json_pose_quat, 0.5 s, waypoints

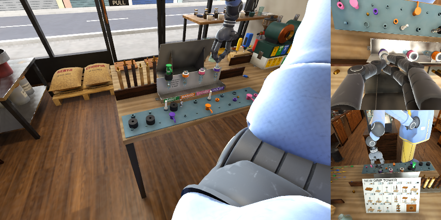R 523 -927 1003, 2 11 -99, 42 90 10, 0, tips 0 -9 175, 15 12 178, -15 2 175. Base. Camera 113 -68 1373, 54 -52 -66, -70 -71 0
{"arm": {"position": [0.523, -0.927, 1.003], "rotation": [0.001, -0.217, -0.975, -0.054], "gripper": 0.000, "thumb": [0.000, -0.009, 0.175], "index": [0.015, 0.012, 0.178], "middle": [-0.015, 0.002, 0.175]}, "base": [0.000, 0.000, 0.000]}

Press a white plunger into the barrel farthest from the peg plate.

{"arm": {"position": [0.522, -0.929, 1.002], "thumb": [0.000, 0.004, 0.169], "index": [0.015, -0.004, 0.171], "middle": [-0.015, -0.003, 0.172]}, "base": [0.000, 0.000, 0.001]}
